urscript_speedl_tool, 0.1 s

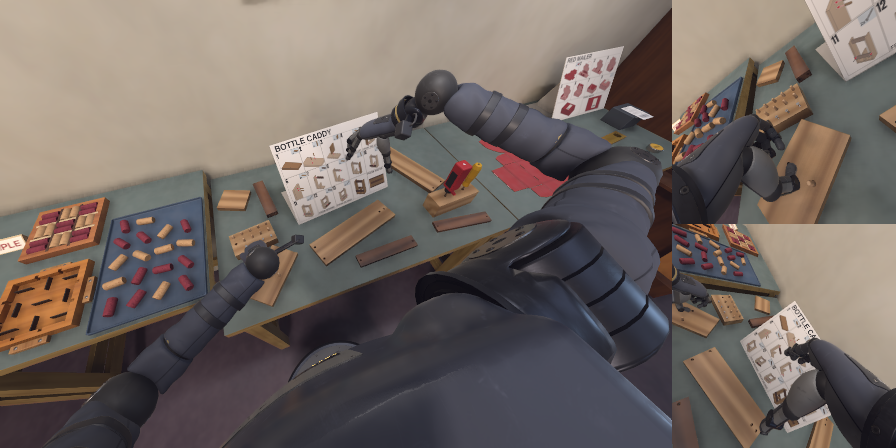R 88 403 476, 0 100 0, -87 0 50, 96, tips 15 -12 123, 21 106 124, 4 106 125, -13 107 122, -28 104 102. L -218 660 301, -1 100 -1, 61 0 -79, 13, tips 21 -25 112, 18 -63 108, 6 -44 74, -10 -40 66, -21 -39 60. Base. Head -31 56. Camera 720, 0 83 56, 100 0 0

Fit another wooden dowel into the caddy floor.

speedl(in_tool([0.000, 0.000, 0.000, 0.00, 0.00, 0.00]), a=5) # right
rq_move(0) # right
set_thumb([0.000, 0.000, 0.000]) # right
set_index([0.000, 0.000, 0.000]) # right
set_middle([0.000, 0.000, 0.000]) # right
set_ring([0.000, 0.000, 0.000]) # right
set_little([0.000, 0.000, 0.000]) # right
speedl(in_tool([-0.058, -0.197, -0.033, -0.01, 0.00, 0.34]), a=5) # left
rq_move(235) # left
set_thumb([0.000, 0.000, 0.000]) # left
set_index([0.000, 0.000, 0.000]) # left
set_middle([0.000, 0.000, 0.000]) # left
set_ring([0.000, 0.000, 0.000]) # left
set_little([0.000, 0.000, 0.000]) # left
set_base([0.000, 0.000, 0.00])
set_head([0.00, 0.00])
